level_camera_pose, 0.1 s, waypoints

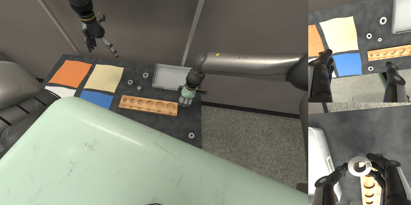R 191 646 340, 0 100 -1, -16 -1 -99, 52, tips 0 -35 145, 23 26 147, 0 35 146, -23 26 146. L -267 415 510, 0 100 0, 92 0 -39, 126, tips 0 76 145, 23 -74 147, 0 -74 147, -23 -74 147. Base. Camera 735, 0 90 44, 100 0 0
R548661335500600499484499401052t500500500i500500500m500500500r500500500 L433604378500600500592500461126t500500500i500500500m500500500r500500500 B500500500

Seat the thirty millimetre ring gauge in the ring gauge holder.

R540661333499600499484499401037t500526492i500484496m500484498r500485496 L433604377500600500592500461126
